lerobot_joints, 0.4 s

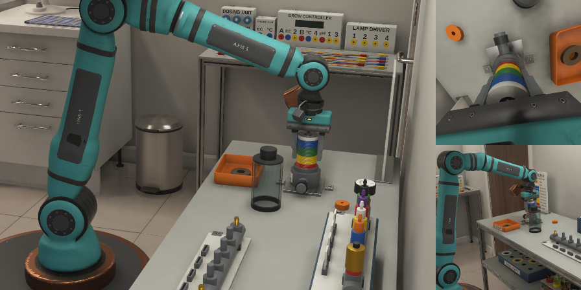R joints -18 8 102 0 70 -81, 687 203 91, 0 1 -100, -99 -15 0, 55. Camera 1161 -1556 767, -36 87 -34, 92 39 2
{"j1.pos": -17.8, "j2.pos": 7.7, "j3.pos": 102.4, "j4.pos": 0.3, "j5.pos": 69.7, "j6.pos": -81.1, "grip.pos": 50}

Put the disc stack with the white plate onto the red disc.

{"j1.pos": -17.8, "j2.pos": 7.7, "j3.pos": 102.4, "j4.pos": 0.3, "j5.pos": 69.7, "j6.pos": -81.1, "grip.pos": 67}
